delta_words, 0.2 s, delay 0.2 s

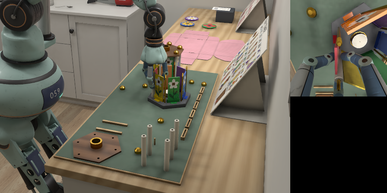R 32 554 1158, 0 100 -1, 66 -1 -75, 11, tips 0 -14 147, 12 7 147, -12 7 147. Base. Camera 634, 0 46 89, 100 0 0

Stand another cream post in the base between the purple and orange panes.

R right 0 open 7t500496500i503502500m496502500 B500500500
